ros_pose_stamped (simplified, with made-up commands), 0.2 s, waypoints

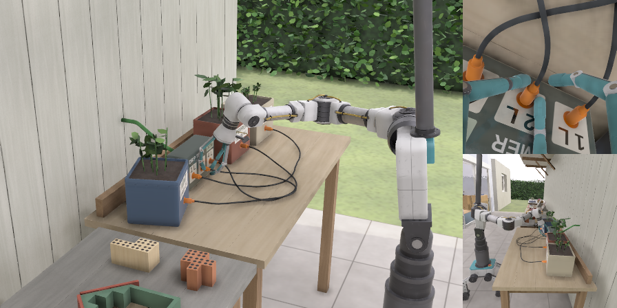R 774 -209 880, 38 -2 -92, 16 99 5, 26, tips 0 -19 199, 17 9 199, -16 9 199. Base. Camera 123 1872 1871, 24 -89 -39, -96 -27 1
pose: {position: {x: 0.7742, y: -0.2088, z: 0.8795}, orientation: {x: 0.085, y: 0.977, z: 0.007, w: 0.196}}
gripper: {position: 0.0255}
thumb: {thumb_x: 0.0000, thumb_y: -0.0195, thumb_z: 0.1994}
index: {index_x: 0.0165, index_y: 0.0094, index_z: 0.1993}
middle: {middle_x: -0.0164, middle_y: 0.0095, middle_z: 0.1989}
base: {forward: 0.0000, left: 0.0000, turn_left: 0.000}

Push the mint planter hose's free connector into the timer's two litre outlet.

pose: {position: {x: 0.7719, y: -0.2086, z: 0.8840}, orientation: {x: 0.085, y: 0.977, z: 0.006, w: 0.196}}
gripper: {position: 0.0345}
thumb: {thumb_x: 0.0000, thumb_y: -0.0255, thumb_z: 0.1994}
index: {index_x: 0.0225, index_y: 0.0124, index_z: 0.1993}
middle: {middle_x: -0.0224, middle_y: 0.0125, middle_z: 0.1989}
base: {forward: 0.0002, left: 0.0000, turn_left: 0.000}
